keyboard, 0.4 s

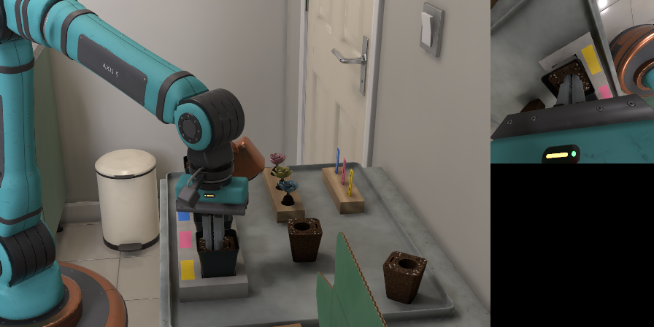R -56 575 952, 0 100 0, -99 0 15, 3. Camera 651, 0 41 91, 100 1 0

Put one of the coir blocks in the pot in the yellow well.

> x3
